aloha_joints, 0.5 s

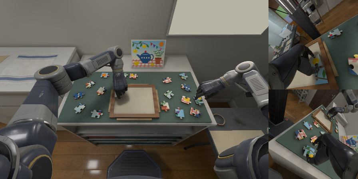R joints 68 70 -82 56 106 -97 -107, 444 -409 49, 0 3 -100, -8 100 3, 33, tips 15 14 125, 15 79 125, 6 44 74, -10 40 66, -21 39 59. L joints 12 77 -91 47 109 -107 -132, 474 92 57, -3 0 -100, 98 18 -3, 27, tips 15 -17 125, 15 -75 125, 6 -44 68, -10 -41 61, -21 -40 56. Torso joints 615. Base. Head 0 54. Camera 107 -2 606, 59 0 -81, 0 -100 0
[0.207, 1.344, -1.584, 0.816, 1.905, -1.873, -2.298, 0.28, 0.015, -0.017, 0.125, 0.015, -0.075, 0.125, 0.006, -0.044, 0.068, -0.010, -0.041, 0.061, -0.021, -0.040, 0.056, 1.181, 1.226, -1.426, 0.971, 1.850, -1.693, -1.859, 0.34, 0.015, 0.014, 0.125, 0.015, 0.079, 0.125, 0.006, 0.044, 0.074, -0.010, 0.040, 0.066, -0.021, 0.039, 0.059, 0.615, 0.000, 0.000, 0.000, -0.002, 0.943]

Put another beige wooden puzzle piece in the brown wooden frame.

[0.186, 1.342, -1.602, 0.798, 1.903, -1.873, -2.333, 0.13, 0.015, -0.021, 0.124, 0.015, -0.072, 0.124, 0.006, -0.044, 0.069, -0.010, -0.040, 0.062, -0.021, -0.040, 0.055, 1.180, 1.225, -1.426, 0.970, 1.850, -1.693, -1.859, 0.34, 0.015, 0.014, 0.125, 0.015, 0.079, 0.125, 0.006, 0.044, 0.074, -0.010, 0.040, 0.066, -0.021, 0.039, 0.059, 0.615, 0.000, 0.000, 0.000, -0.002, 0.942]
